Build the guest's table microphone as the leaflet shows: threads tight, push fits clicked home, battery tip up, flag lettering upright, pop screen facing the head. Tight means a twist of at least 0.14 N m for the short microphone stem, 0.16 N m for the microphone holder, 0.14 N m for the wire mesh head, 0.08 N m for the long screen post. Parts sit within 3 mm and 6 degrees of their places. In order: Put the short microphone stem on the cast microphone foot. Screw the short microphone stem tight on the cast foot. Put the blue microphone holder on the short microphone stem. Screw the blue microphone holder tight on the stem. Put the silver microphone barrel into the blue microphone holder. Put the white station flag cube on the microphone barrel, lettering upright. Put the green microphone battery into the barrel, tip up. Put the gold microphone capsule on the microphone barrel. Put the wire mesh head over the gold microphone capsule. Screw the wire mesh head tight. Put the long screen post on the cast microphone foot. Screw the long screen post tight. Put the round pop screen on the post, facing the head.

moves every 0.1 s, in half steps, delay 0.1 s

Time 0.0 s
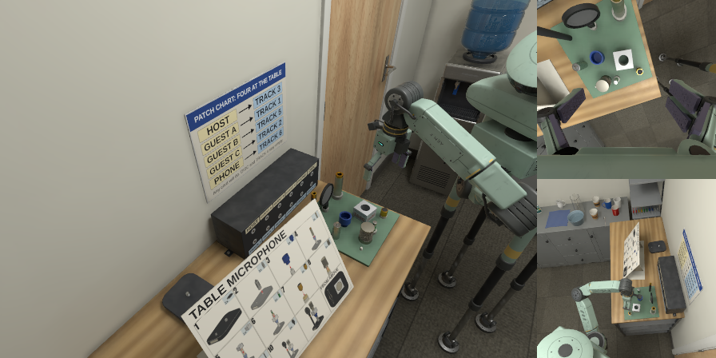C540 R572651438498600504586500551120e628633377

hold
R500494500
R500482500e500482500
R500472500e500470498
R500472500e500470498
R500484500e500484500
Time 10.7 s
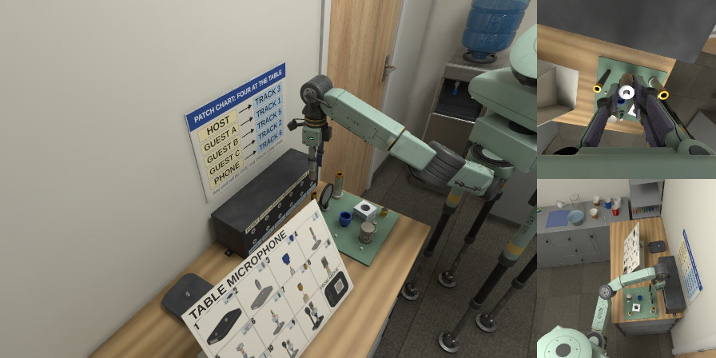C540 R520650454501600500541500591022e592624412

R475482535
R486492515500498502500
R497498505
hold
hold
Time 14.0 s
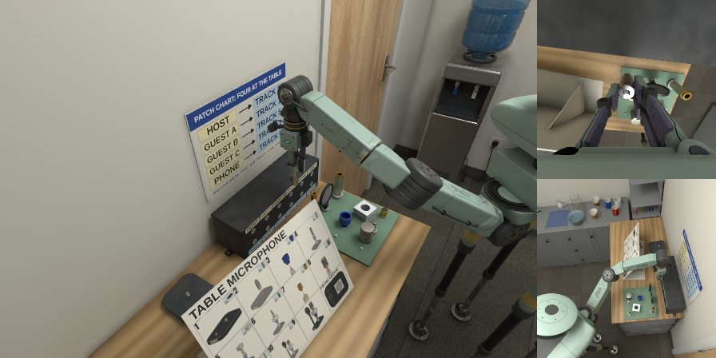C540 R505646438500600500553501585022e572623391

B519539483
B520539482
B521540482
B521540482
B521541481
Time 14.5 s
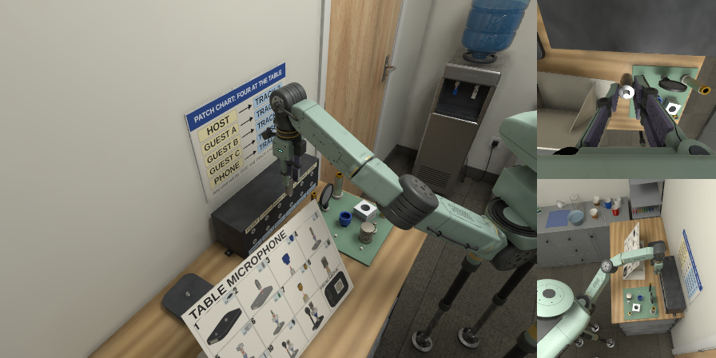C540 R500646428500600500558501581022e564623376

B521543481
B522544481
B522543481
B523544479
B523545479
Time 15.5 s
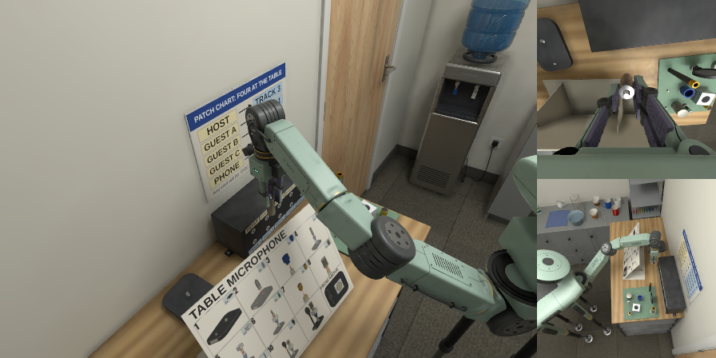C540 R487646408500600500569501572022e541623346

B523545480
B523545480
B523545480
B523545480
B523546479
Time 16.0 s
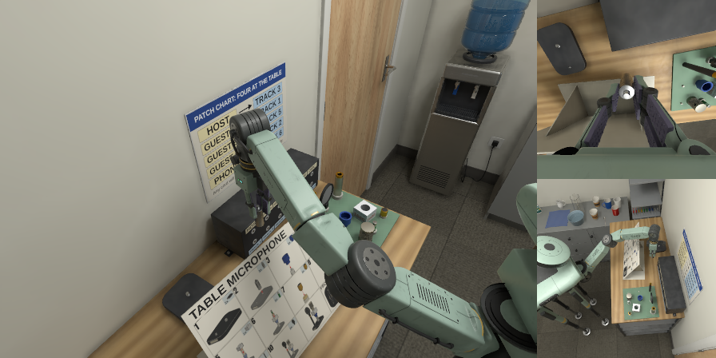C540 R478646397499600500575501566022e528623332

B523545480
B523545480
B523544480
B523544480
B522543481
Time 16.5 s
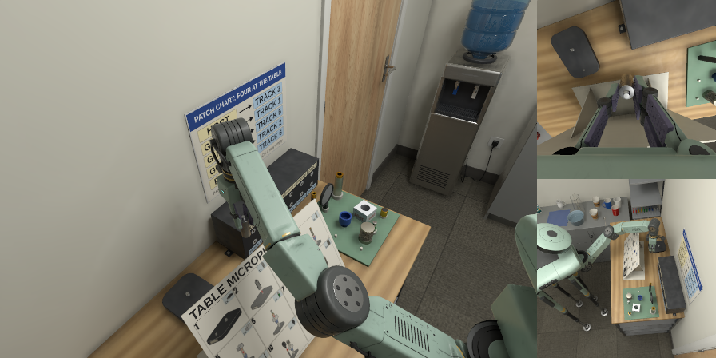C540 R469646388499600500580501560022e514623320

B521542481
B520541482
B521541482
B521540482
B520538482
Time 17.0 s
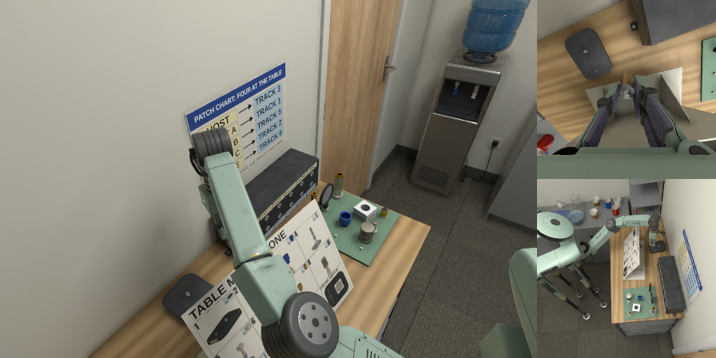C540 R460646380499600500584501554022e500623309

B519538483
B518537483
B518536484
B517534485
B517533485
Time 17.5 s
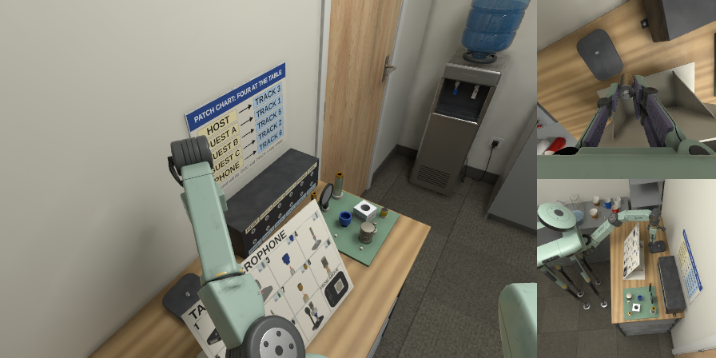C540 R453646374499600500587501549022e486623300

B516532486
B516531486
B515530486
B514528488
B513526489
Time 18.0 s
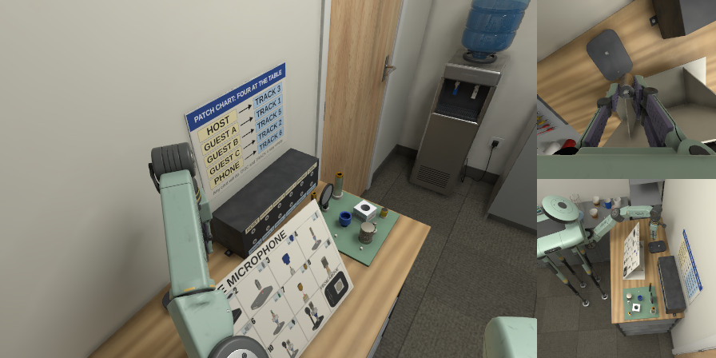C540 R444646369500600500590500544022e475623293

B512525489
B512524489
B511522490
B511521491
B509519492
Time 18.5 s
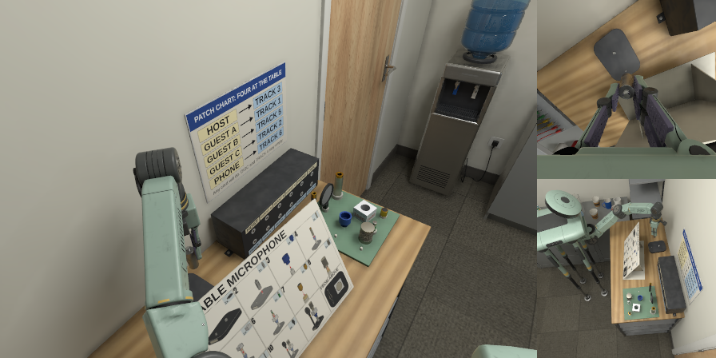C540 R439646365499600500592501540022e465623288

B508517492
B508515493
B507514493
B506512494
B505510496
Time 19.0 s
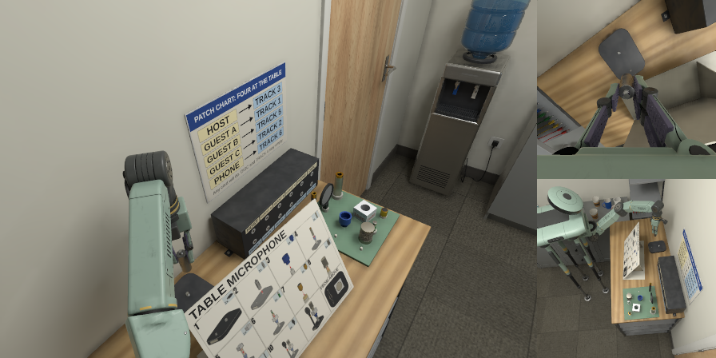C540 R435646363499600500593501537022e459623285

B504509497
B503507497
B503505497
B502503498
hold
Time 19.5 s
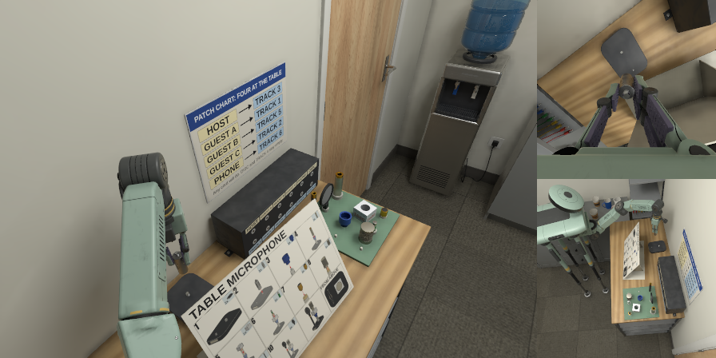C540 R433646362499600500593501536022e456623284

hold
hold
hold
hold
R496514505
R490534511
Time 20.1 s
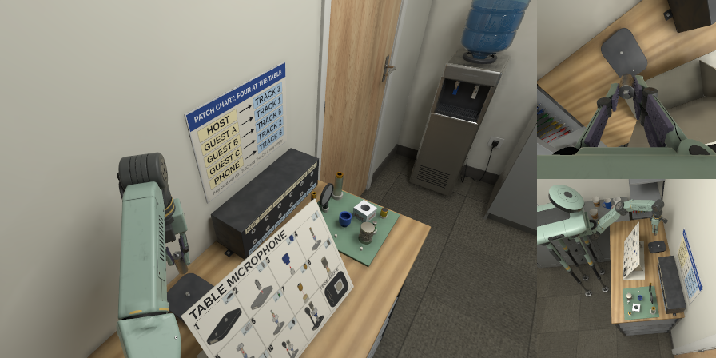C540 R433646362499600500593501536022e456623284

R482560519
R475578524
R473588525
R475586524
R480566518
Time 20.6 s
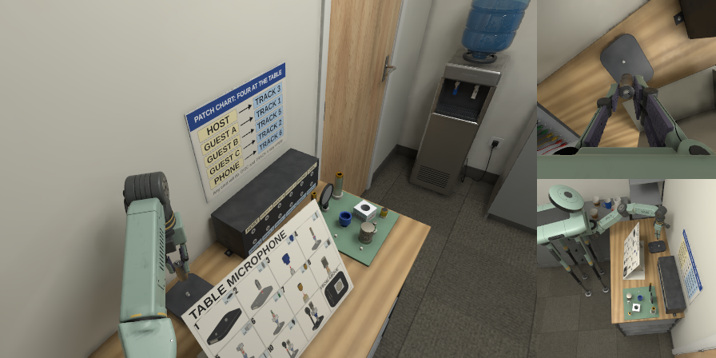C540 R429660367500600500593501536022e452631285

R488540510
R493520504
hold
hold
hold
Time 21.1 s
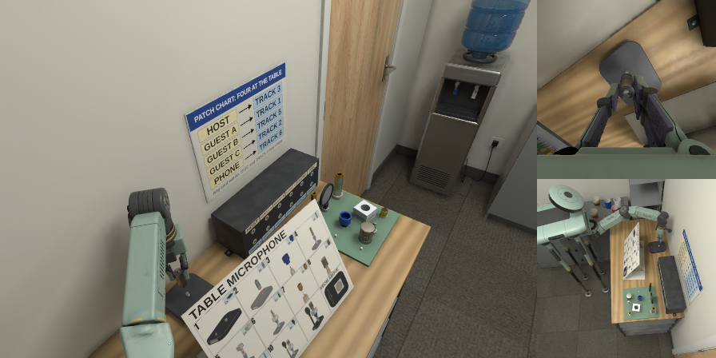C540 R425674370499600500593501536022e449636286

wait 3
R500512500
R502526499
R502538499
R502544499
R500538500
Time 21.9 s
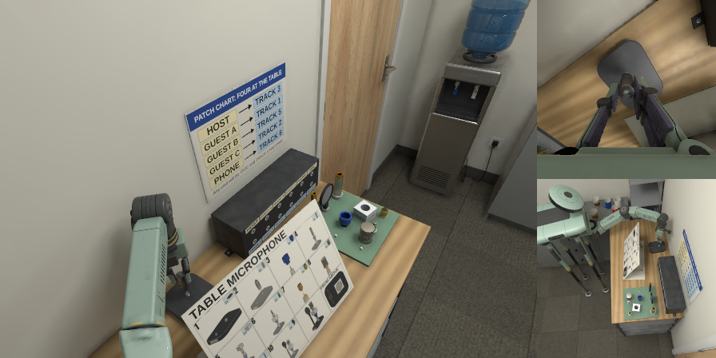C540 R425679370499600500593501536022e448638285

R500528500
R500520500
R500512500500508500500
R500506500499544498500
R498502501500580500500
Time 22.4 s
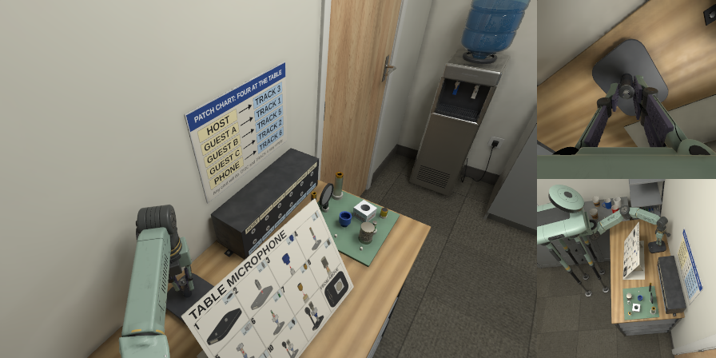C540 R425686370499600500594501535022e446641284

R498502501502596499500
R498502501502598499500
R501502502500602500500
R501502502500602500500
R501502502500602500500
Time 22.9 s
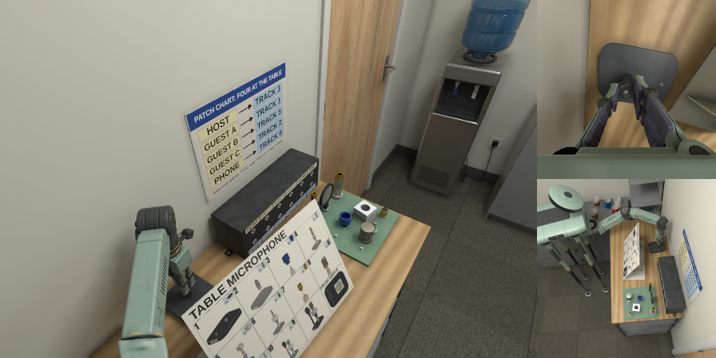C540 R425686370500600500587500451022e445644284

R501502502500600500500
R501502502500600500500
R501502502500600500500
R501502502500600500500
R503502501498602501500
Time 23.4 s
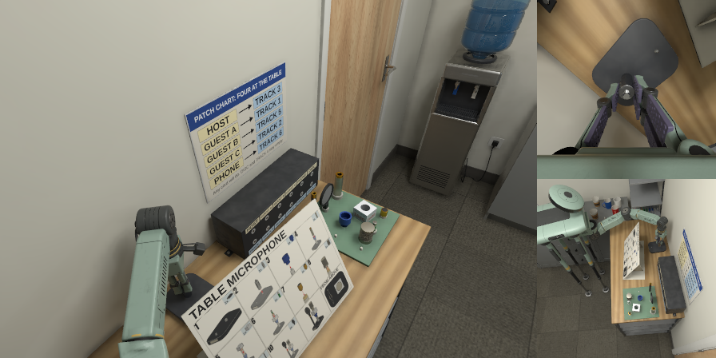C540 R425686370500600500511500401022e444646284

R503502501498602501500
R503502501500602500500
R503502501499602498500
R503502501498594501500
R502502499500560500500
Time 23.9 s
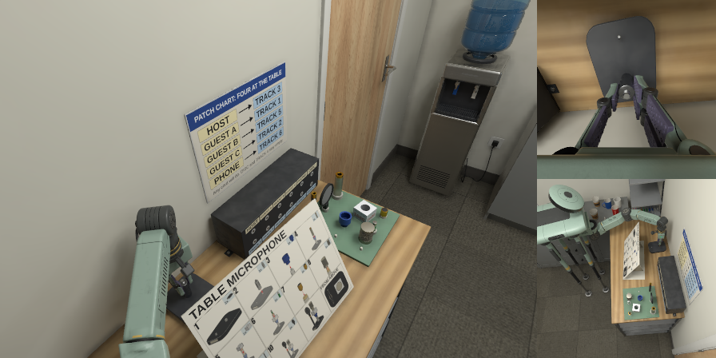C540 R425686370500600500431500427022e444648285

hold
hold
hold
R502500499
R502500499500500500511
hold
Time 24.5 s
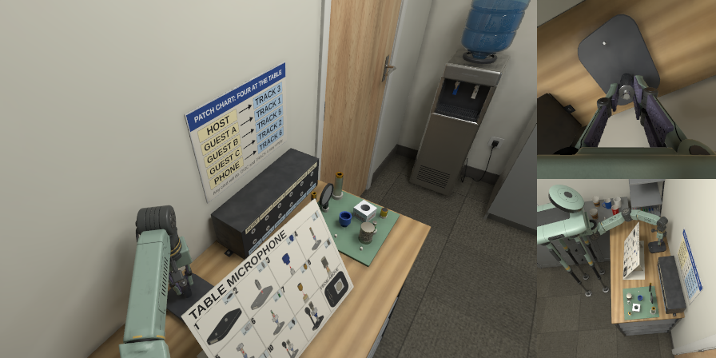C540 R425686370500600501410500456022e444649285

hold
hold
R500500500499492498500
R500500500499456498500
R498500501500420500500
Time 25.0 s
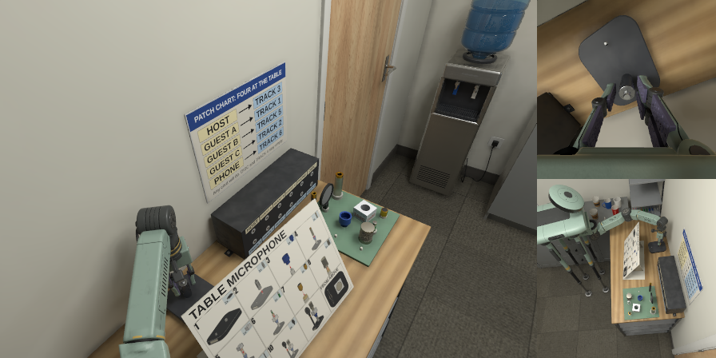C540 R425686370500600500413500451033e444649285

R498498501500402500500
R500498500500398500500
R500500500500398500500
R499500498500402500500
R499500498500402500500
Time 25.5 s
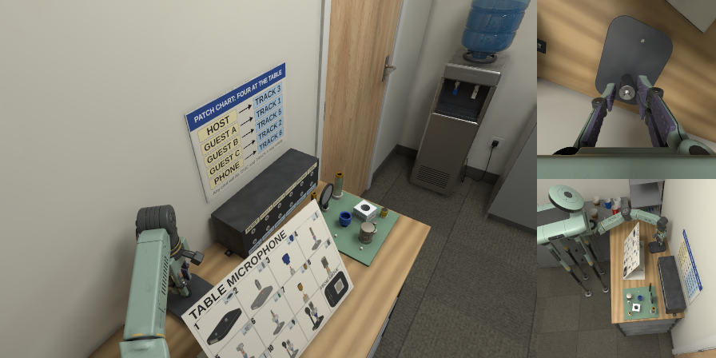C540 R425686370500600500486500401033e444647285

R500500500500400500500
R500500500500400500500
R500500500500398500500
R500500500500400500500
R500500500500400500500
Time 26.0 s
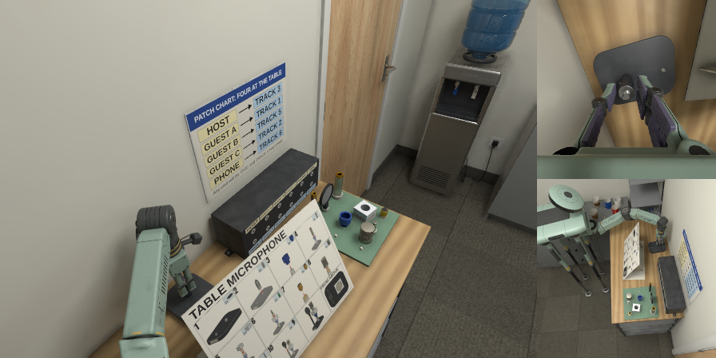C540 R425686370500600500573500431033e445645284

R500500500500400500500
R500500500500398500500
R500498500500400500500
R500500500500406500500
R502500499500444500500
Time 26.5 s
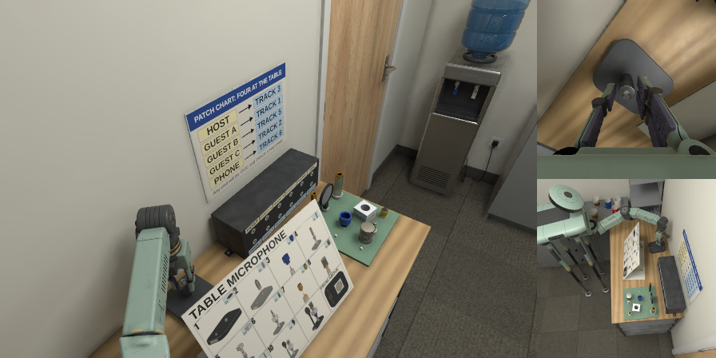C540 R425686370500600500598500520033e446642284

R500500500500480500500
hold
R500500500500502500482
hold
hold
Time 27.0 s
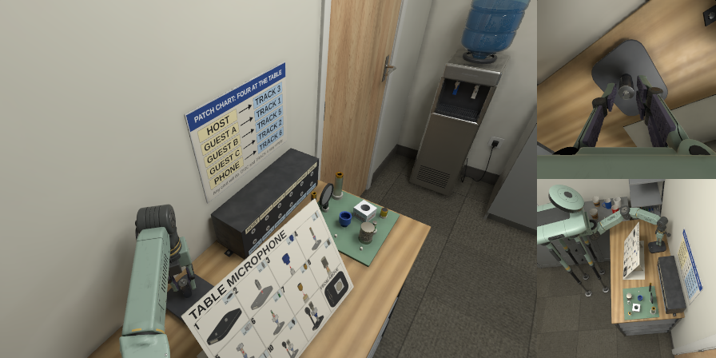C540 R425686370500600500593500536032e446641284

hold
hold
hold
R500500500500506500500
R500500500500542500490
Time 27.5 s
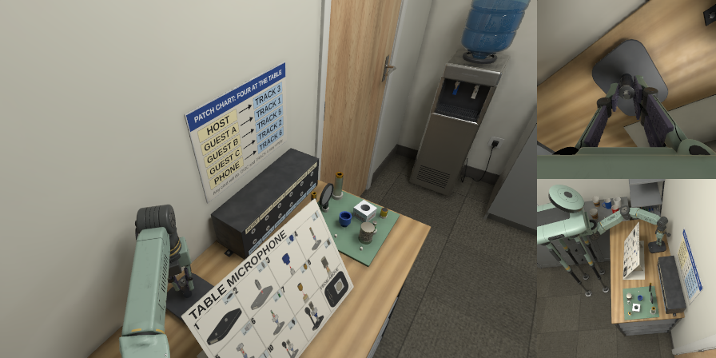C540 R425686370500600500594500535022e446641284

R500500500500580500500
R500500500500596500500
R500500500500600500500
R500500500500600500500
R500500500500600500500
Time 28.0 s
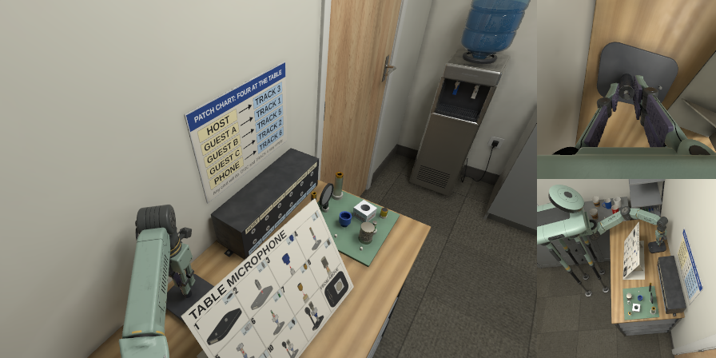C540 R425686370500600500591500459022e445644284

R502500499500602500500
R502500499500602500500
R500500500500602500500
R500500500500602500500
R500500500500602500500
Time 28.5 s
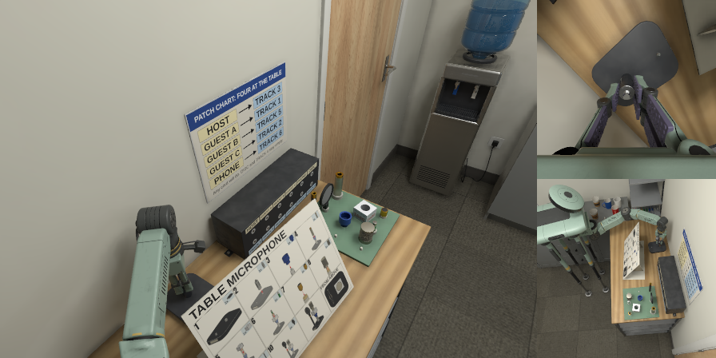C540 R425686370500600500519500402022e444646285

R502500499500600500500
R502500499500600500500
R500500500500602500500
R500500500500602500500
R500500500500592500511
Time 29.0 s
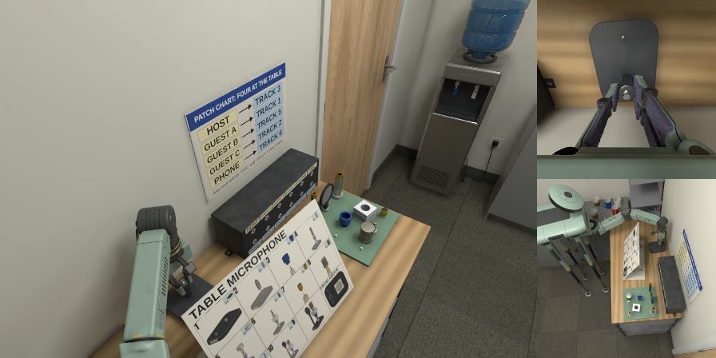C540 R425686370500600500431500428022e444648285

R500500500500558500500
hold
hold
R500500500500500500500
hold
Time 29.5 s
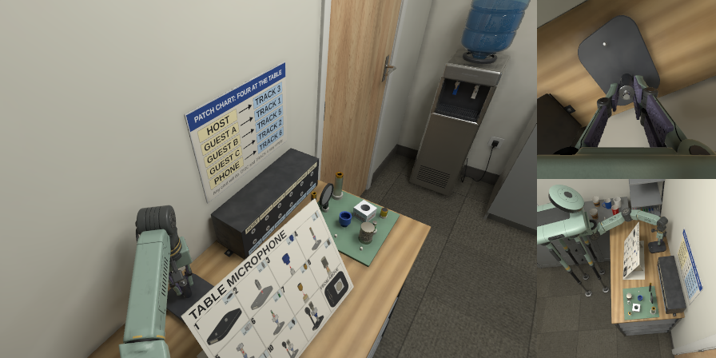C540 R425686370500600500410500456023e444649285

hold
hold
R500500500500492500500
R500500500500458500500
R500500500500420500500
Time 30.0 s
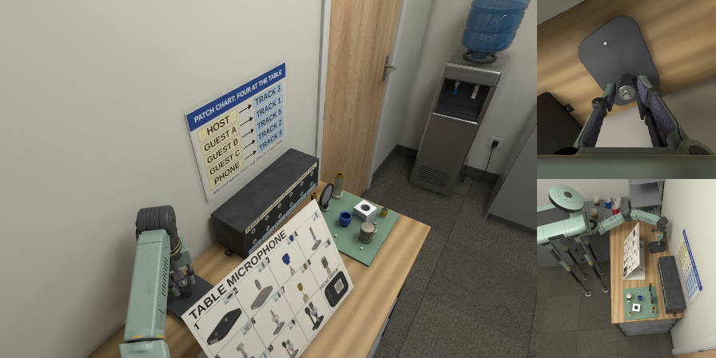C540 R425686370500600500413500451033e444649285

R500500500500402500500
R500500500500400500500
R500500500500398500500
R500500500500398500500
R500500500500398500500
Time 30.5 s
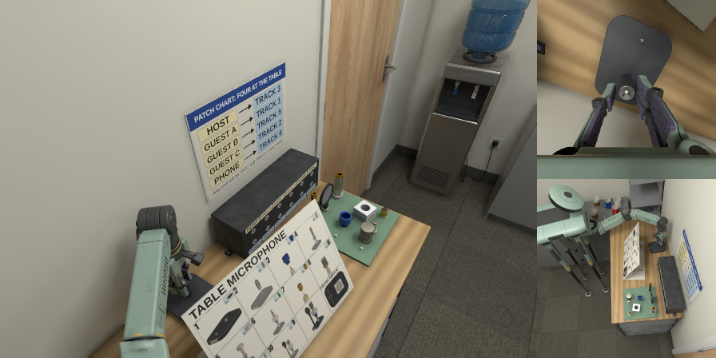C540 R425687370500600500486500401033e444647285

R500500500500400500500
R500500500500402500500
R500500500500400500500
R500500500502400499500
R500498500503398501500
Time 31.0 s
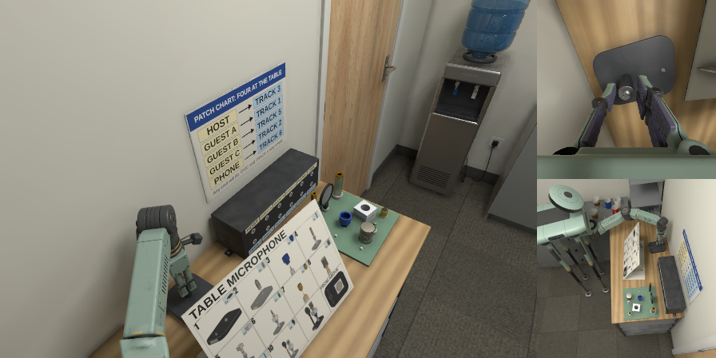C540 R425687370500600499566500425033e445645285

R499500498500398500500
R500500500500402500500
R500500500500398500500
R500500500500408500500
R500500500500444500500
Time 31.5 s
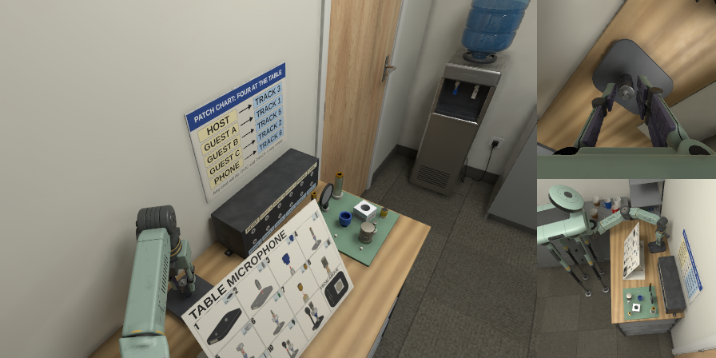C540 R425687370500600500598500520033e445642284

R500500500500482500500
hold
R499500498500500500482
hold
R500500500
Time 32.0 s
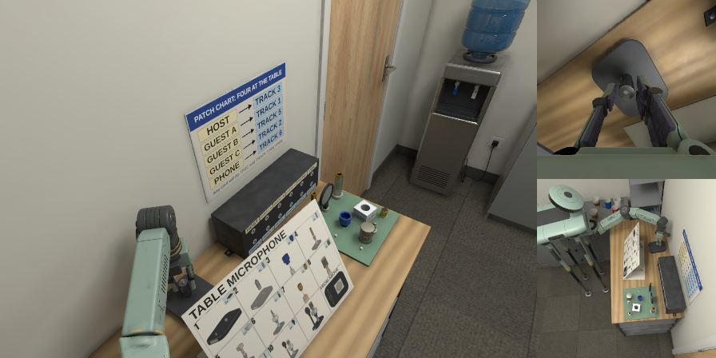C540 R425687370500600500593500536029e446642284

hold
hold
hold
R500500500500508500500
R500500500500542500490
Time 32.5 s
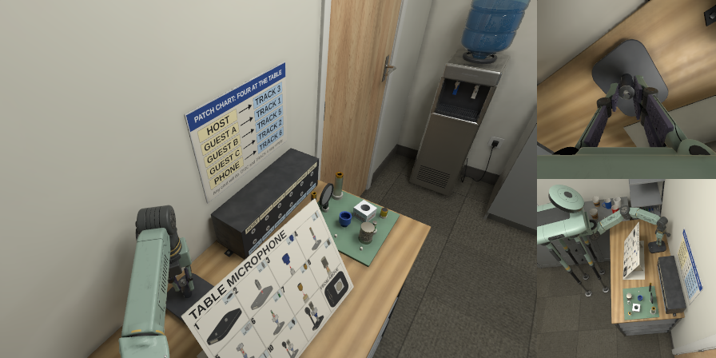C540 R425687370500600500594500535022e446642284

R500500500500580500500
R501500502500596500500
R501500502500600500500
R501500502500602500500
R501500502500600500500
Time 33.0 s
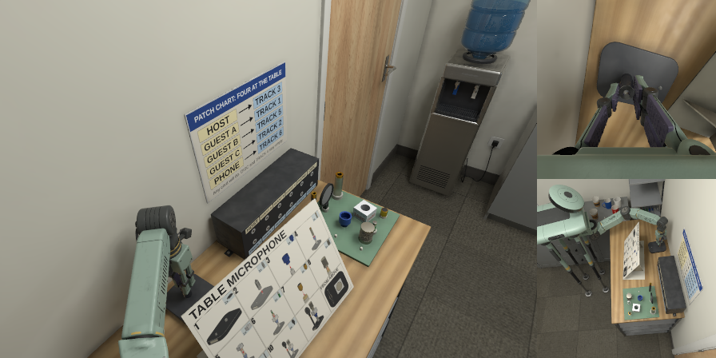C540 R425687370500600500595500468022e445644284

R501500502500602500500
R501500502500602500500
R503500501500602500500
R502500499500600500500
R502500499500602500500
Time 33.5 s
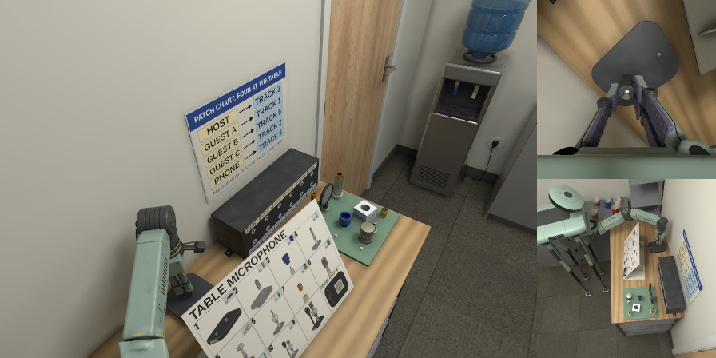C540 R425687370500600500519500402022e444646284

R502500499500602500500
R502500499500600500500
R502500499500592500500
R502500499500558500500
hold
